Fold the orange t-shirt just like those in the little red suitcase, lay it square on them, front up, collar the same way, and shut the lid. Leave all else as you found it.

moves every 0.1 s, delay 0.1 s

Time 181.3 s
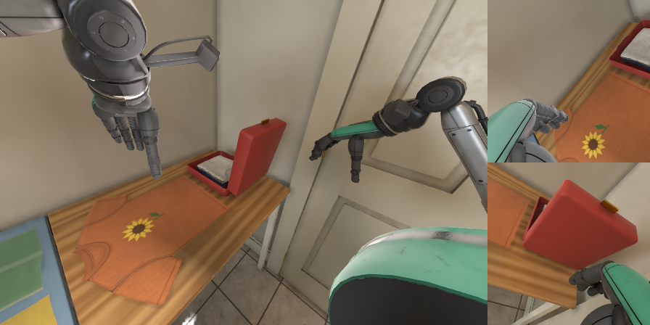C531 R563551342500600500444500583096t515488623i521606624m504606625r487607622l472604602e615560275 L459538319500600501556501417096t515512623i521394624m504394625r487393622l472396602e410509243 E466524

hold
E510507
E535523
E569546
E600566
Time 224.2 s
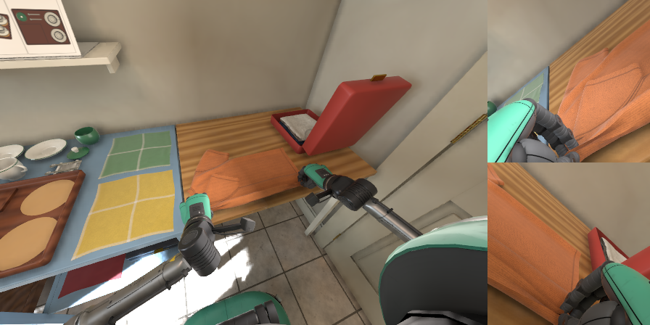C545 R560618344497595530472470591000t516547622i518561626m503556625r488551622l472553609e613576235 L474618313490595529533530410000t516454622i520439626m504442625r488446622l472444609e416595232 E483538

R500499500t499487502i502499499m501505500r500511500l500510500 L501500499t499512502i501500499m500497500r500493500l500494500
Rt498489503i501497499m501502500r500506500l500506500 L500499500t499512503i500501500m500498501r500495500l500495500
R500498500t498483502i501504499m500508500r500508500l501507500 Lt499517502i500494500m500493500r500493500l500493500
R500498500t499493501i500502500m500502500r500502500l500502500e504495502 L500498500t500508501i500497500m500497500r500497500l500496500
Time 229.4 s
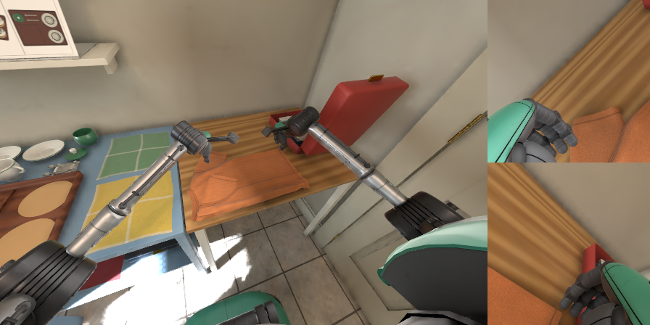C545 R541602381514598514477490597024t515527625i521566625m504566625r488566622l472569610e595575288 L470601360499599514514514402026t515474624i521433625m504433625r487432622l472430610e426580263 E483538

R483501498500498500500 L484500494 B502490492
R480500496500498500500 L482499492500498500500 B502489491
R478499495500498500500 L479499490500498501500 B502488490
R475499495500498500500 L477500490500498501500 B503487489
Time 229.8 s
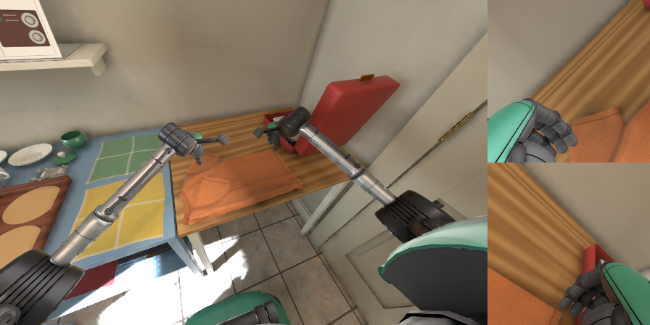C545 R534603380514598514475490596024t515527625i521566625m504566625r488566622l472569610e591576289 L463601357498599514517514402026t515474624i521433625m504433625r487432622l472430610e421581259 E483538

R474499494500497500500 L476500489500498500500 B503486488
R473500495500497500500 L475500489500497500500 B503485488
R472501494500497500500 L474501487499497500500e481500486 B503484488
R471499493 L473499487500497500500 B504483487
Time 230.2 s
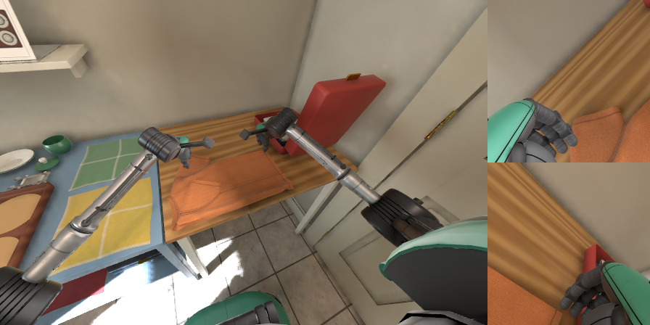C545 R522603377513598515471490595024t515527625i521566625m504566625r488566622l472569610e585579292 L453601352497599514520514403026t515474624i521433625m504433625r487432622l472430610e415583253 E483538

R470500492500498500500 L472500487 B503483486
R469500492500497500500 L473500486500498500500 B503483486
R471499492500497500500 L473500485499497500500 B503483487
R471499491500497500500e485501506 L474499485499497500500 B504484487
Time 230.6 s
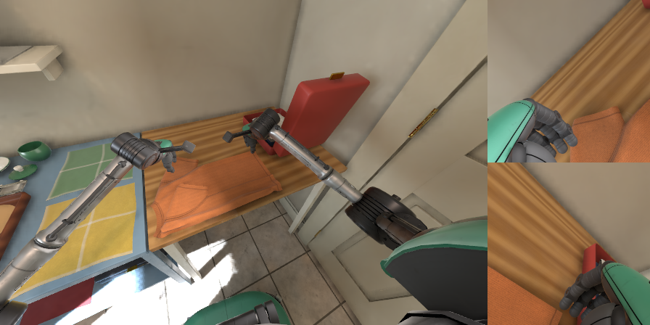C545 R510602374513598515468490594024t515527625i521566625m504566625r488566622l472569610e577581294 L442601347497599514523514404026t515474624i521433625m504433625r487432622l472430610e407583246 E483538

R472500492500497500500 L474500487500497500500 B503485487
R473500492 L476500487500498500500 B503485487
R475499492500498500500 L477500487500498500500 B503485489
R478499493 L480499488500498500500 B503487490
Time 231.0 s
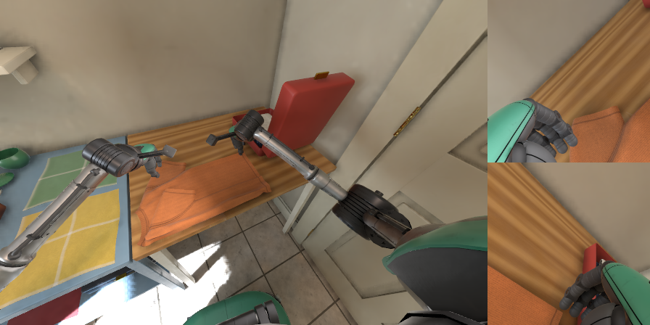C545 R499602371513598515465490593024t515527625i521566625m504566625r488566622l472569610e570581296 L431601341497599514527514405026t515474624i521433625m504433625r487432622l472430610e401582238 E483538

R480500493500498500500 L482500489499498500500 B502489490
R482500494500498500500 L484500490500498500500 B502490491
R485499495500498500500 L486500491e491494490 B502491493
R488500496 L489500493500499500500 B502493495
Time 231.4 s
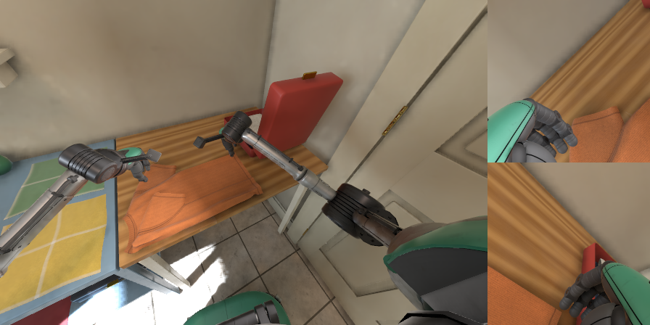C545 R491602368512598516462490592024t515527625i521566625m504566625r488566622l472569610e565582297 L424601337496599513530514406026t515474624i521433625m504433625r487432622l472430610e397581233 E483538

R491499497500499500500 L492499495 B501495496
R493500497 L494500497 B501496497
L497500498500499500500
L499500499
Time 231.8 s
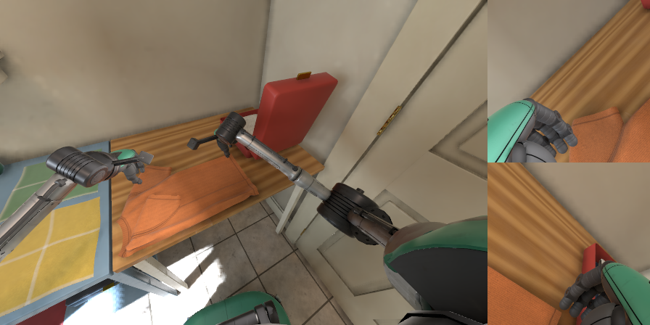C545 R487602367512598516461490591024t515527625i521566625m504566625r488566622l472569610e563582298 L421601335496599514530514406026t515474624i521433625m504433625r487432622l472430610e395579230 E483538

hold
hold
R500499500
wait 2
R500500503 L499500507499501500500
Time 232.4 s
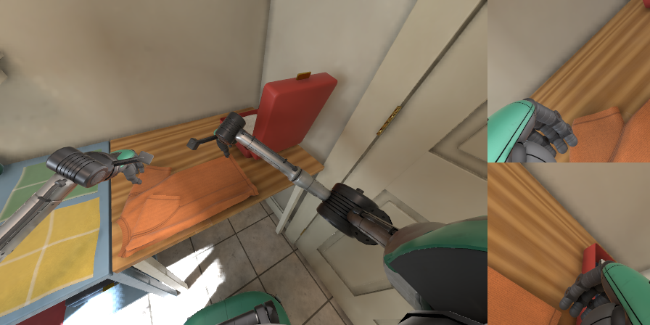C545 R487602367512598516461490592024t515527625i521566625m504566625r488566622l472569610e563582298 L421601335496599513531514406026t515474624i521433625m504433625r487432622l472430610e395579230 E483538

R500500506499500500500 L497501515499502500500
R501501509498500500500 L497502521498503499500
R501503510 L497503522498503499500
R501504510498501500500 L496504522498503500500
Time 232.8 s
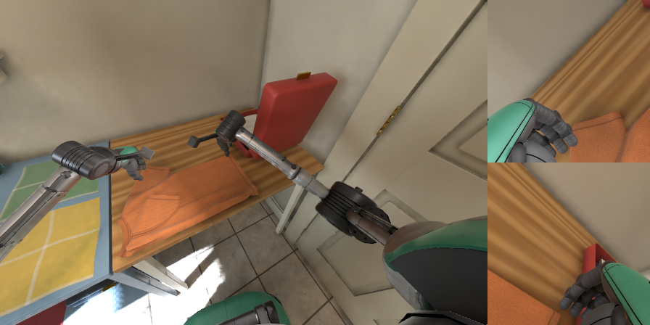C545 R487603369512598514461491592024t515527625i521566625m504566625r488566622l472569610e562581299 L420602340497599511529512405026t515474624i521433625m504433625r487432622l472430610e396579235 E483538

R501505509 L496506521498503500500
R501507509498500500500 L496508520498504500500
R501509508498500500500 L496509519498504499500
R501510508498500501500 L496511517497503499500
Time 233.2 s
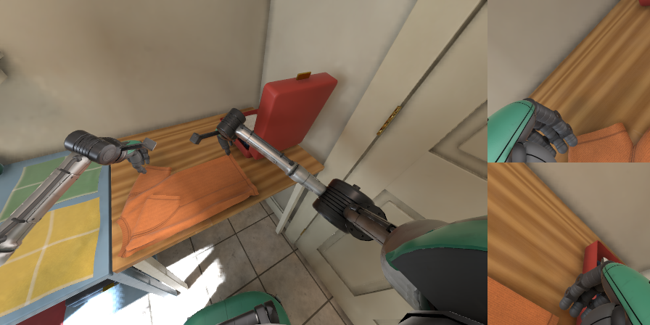C545 R487605373512599512462494592024t515527625i521566625m504566625r488566622l472569610e560580300 L418604349498600508524508403026t515474624i521433625m504433625r487432622l472430610e400578242 E483538

R500510507498500501500 L497512515497503500500
R500511506498501500500 L498512511498504500500
R500511504 L498512508499503500500
R500513503 L498514505499502500500
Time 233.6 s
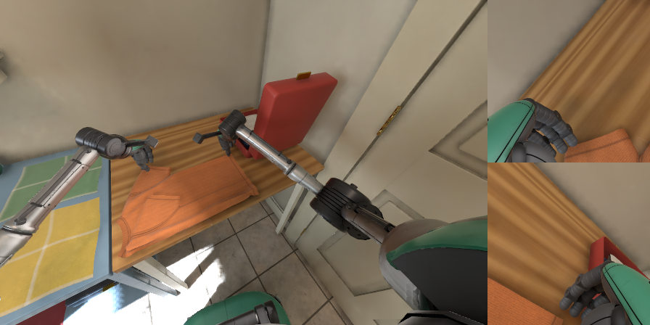C545 R488610376512599508462497592024t515527625i521566625m504566625r488566622l472569610e558580300 L417609355499600503519504402026t515474624i521433625m504433625r487432622l472430610e402577247 E483538

R501515502 L499515504
R500515502 L499515502500500500500
R501514501 L499513501
R500508500 L499508500
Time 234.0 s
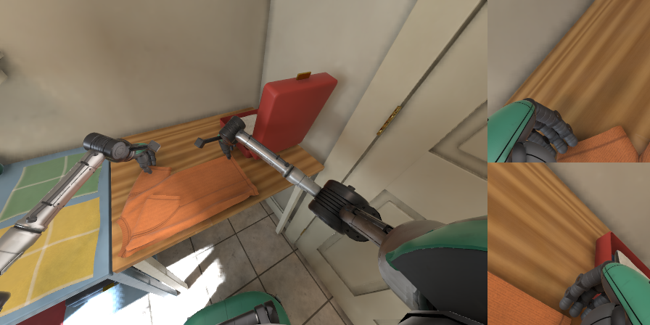C545 R488616378512599508462497593024t515527625i521566625m504566625r488566622l472569610e557581299 L416616357499600502517502401026t515474624i521433625m504433625r487432622l472430610e404578248 E483538

hold
hold
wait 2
R500500500 L500500500
R500501500 L500501500
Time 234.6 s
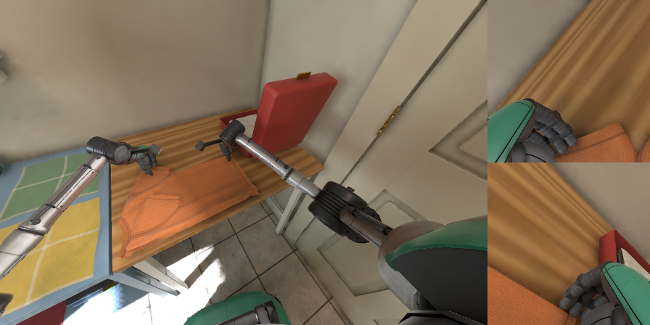C545 R488618378512599508462497593024t515527625i521566625m504566625r488566622l472569610e557582298 L416618357499600502517503402026t515474624i521433625m504433625r487432622l472430610e404579248 E483538

R501503500 L500503500
R501503500 L500503500
R501503500 L500503500
R500503500 L501503500
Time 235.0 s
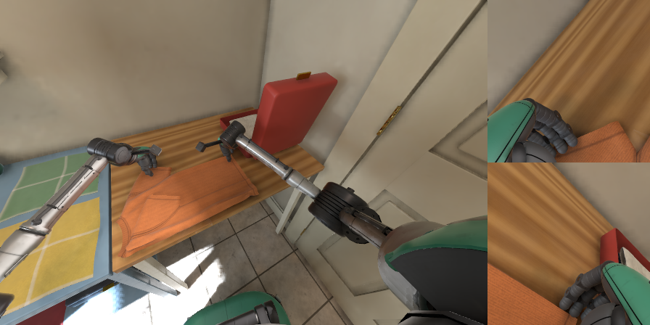C545 R488619378512599508462497593024t515527625i521566625m504566625r488566622l472569610e557582298 L416619357499600502517503402026t515474624i521433625m504433625r487432622l472430610e405579248 E483538

R500503500 L501504499
R501503500m500501500 L500504500
R501504500 L500504500
R501504501499500500500 L500505500
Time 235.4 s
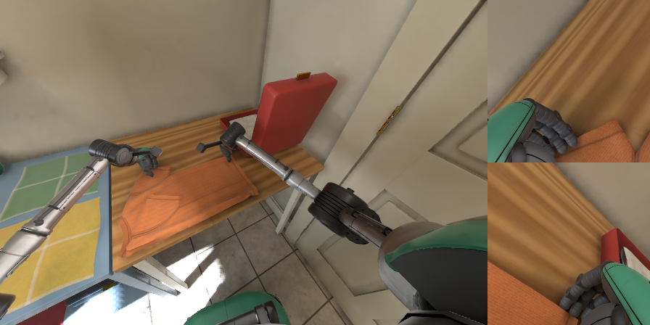C545 R488620378512599508462497593024t515528624i521566625m504566625r488566622l472569610e557582298 L416620357499600503517503402026t515474624i521433625m504433625r487432622l472430610e405579249 E483538

hold
Rt500499500
hold
L499504500t501501501
Li500500501
R501504500 Lm500500501
hold
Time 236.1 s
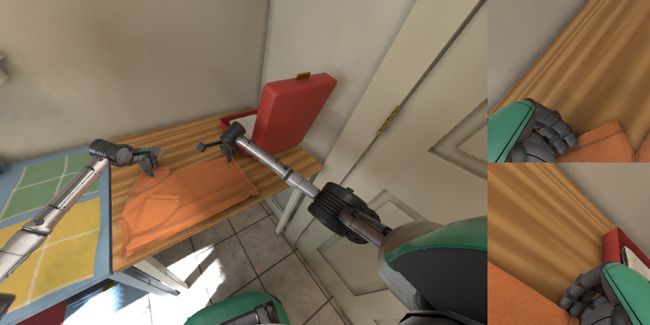C545 R488620378512599507462497593024t515527624i521566625m504567625r488566622l472569610e557582299 L416620357499600503517503402026t515473624i521433626m504433625r487432622l472430610e405579249 E483538

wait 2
Rt500501500i500498500m500498500r500498500l500498500 Lt501498500i500502499m500503499r500503500l500503500
Rt501508498i500496499r500495500l500494500 Lt501493499i500505499r500508500l500508500
Rt501517495i499491497m500496498 Lt501487497i500508498m500504499
Rt502523493i499489497m500494498r500496499 Lt502483495i500509498m500504499
R500503501t503521493i499490497m500494498l501498500 Lt502484495i500509498m500504499r500503500l501503500
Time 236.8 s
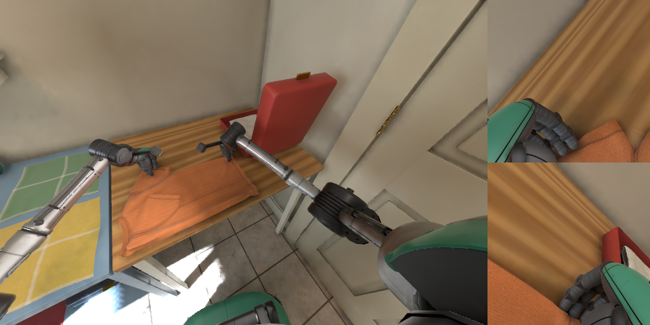C545 R488620378512599507462498593014t515534623i521562624m504564625r488563622l472564610e557582299 L416620357499600503517503402017t515469624i521438625m504436625r487438622l472436610e405579249 E483538

R500502501t503518492i500490497m500494498r500498500l501498500 Lt501486495i499508498m500505499r500502500
Rt502515493r500497500l500497500 L500503499t501492497r500502500l500503500
R500503500t501511496i500493498m500496499 L500504499t500496499i500505499r500503500l500503500
R500504500t501507498i500494499m500497500r500497500l500498500 Lt500500501i500503499
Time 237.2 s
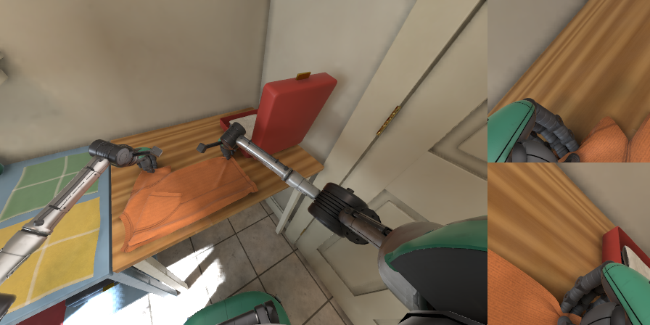C545 R488620378512599508462497593001t516543620i521558623m504560623r488560622l473561610e557582298 L416620357499600503517503402000t516457620i520443624m504441624r487442622l473439610e405579249 E483538

Rt500503500i500496500m500498501l500498500 Lt500502502i500502500m500500501r500502500l500502500
Rm500498500r500498500 L500505499t500503501r500502500l500502500
Rt500503499r500498500l500498500 Lt500503501r500502500
Rt500505499i500496499m500497499r500498500l500498500 Lt500501500i500502500r500502500l500502500
Rt501508497i500494498m500496499 Lt501495499i500504499m500502500
Rt501512495i500492497m500495498 L499506500t501488496i500508498m500503499
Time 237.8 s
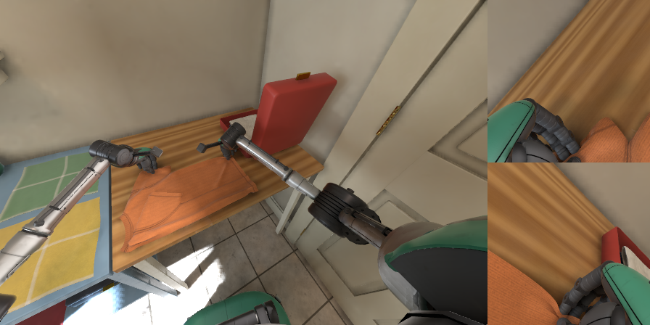C545 R488620378511599508462497593002t516542622i521557624m504560625r488556622l472558610e557582298 L416620357499600503517504402002t516460622i521444624m504442624r487445622l472443610e405579248 E483538

Rt503523489i499486495m501492497r500499500l500499500 Lt503478490i499513495m500506498
R500504500t503524488i499485494m501492497 L499505499t503475487i499515493m500507497r500501500l500501500
Rt503525487i499484494m501492497 Lt504474486i499516493m500506497r500502500
Rt503526486i500483493m500491496r500499500l500499500 Li500517493m501505498l500501500
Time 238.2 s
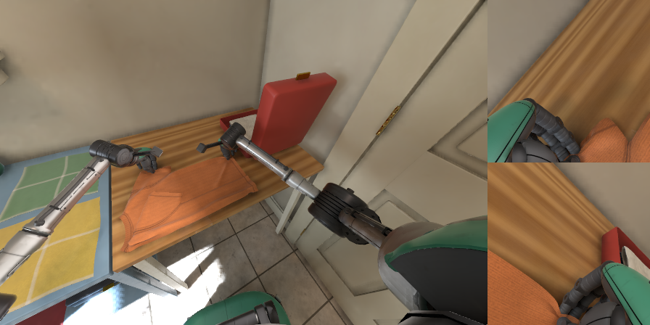C545 R488620378511599508462497593000t516543622i520557625m504558625r488554622l472556610e557582299 L416620358499600503517504402000t515457622i520445624m504446623r487446622l472444610e405579249 E483538

Lt505475487m501505498l500501500
Ri499482493r500498500l501498500 Lt504475487m501506498r500501500
Lt504475487l500502500
Rt503527486m501490496 Lt503474487i496517493r500501500
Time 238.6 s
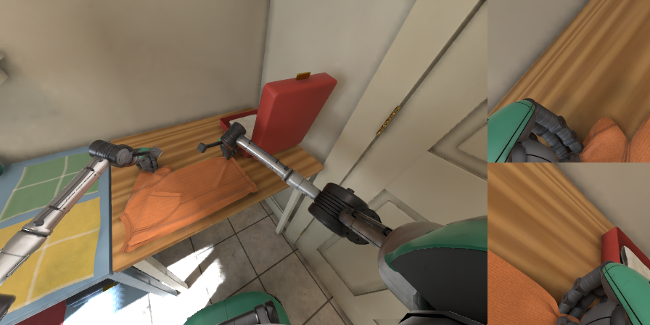C545 R488620378511599508462497593000t516543622i521557625m504558625r488553622l472555610e557582299 L416620357499600503517503402000t516456621i524446625m505446624r487448622l472446610e405579248 E483538

Lm500507497
Lr500501500
Ri502481492 Lm500508497r500502500l501501500
Lt504475487
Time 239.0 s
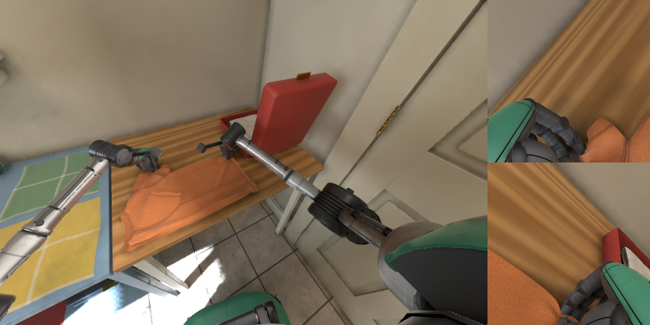C545 R488620378511599508462497593000t515542622i518557625m504557625r488552622l473554610e557582298 L416620357499600503517503402000t516454621i528449624m505446624r487449622l472447610e405579249 E483538

Rr500499500
Rt502528485l500499500 Lt504475486l500501500
Rm501490495 Lt504474486
L500502499m500509496r500501500
R500503499501499500500 L501498498500499500500
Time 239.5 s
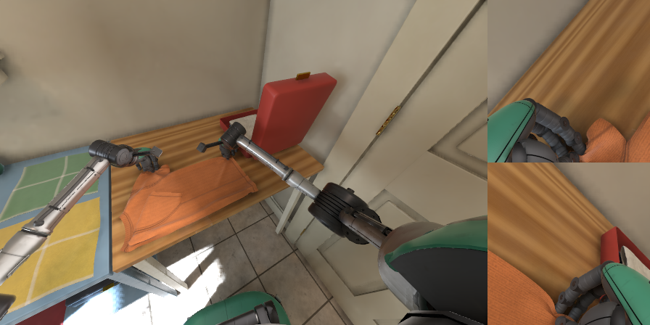C545 R488620379511599508463497593000t518542622i526556625m504558625r488551622l473553610e557582299 L416620357499600503517503402000t516454622i528449624m505446624r487451622l473449610e405579249 E483538

R500501498 L501495497501498500500
R500499498502500500500 L502491497501498500500
R500498498502500500500 L502488497501498500500
R500496498503499501500i494483492 L502487496501498500500
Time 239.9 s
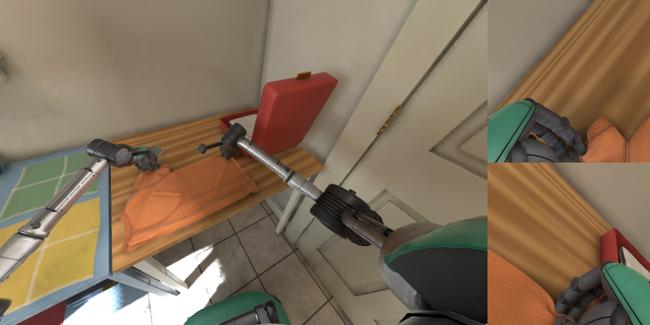C545 R488620378511599511462494592000t518542622i526556625m505558625r488551622l473553610e559583297 L417617356499600504520504402000t516453622i528448624m504446625r487451622l472449610e404580247 E483538

R501495498503499501500t500521491i494487495m500492497 L502487495501498500500
R501495499503500501500t499513495i494491497m500494498 L503487494501498500500
R501495498503500501500t499511496i496491497m500495498 L504487494502498500500
R502496497503500501500m500495498r500499500 L505487493502498501500
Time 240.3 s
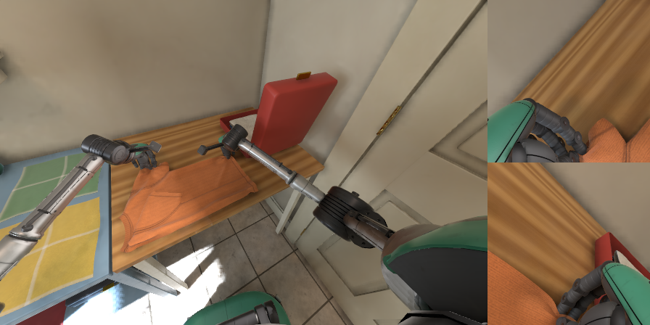C545 R488618377510598515462490592000t516542623i522557626m505557625r488551622l473553610e560584297 L418612354499600506523506403000t516453622i528448624m504446625r487451622l472449610e403580246 E483538

R502496497503499501500t501512496l500499500 L505487491502497501500
R502495497503499501500 L505486490502497501500
R502495496503499501500 L506487490502497500500
R503496496503500501500 L506487489502497500500
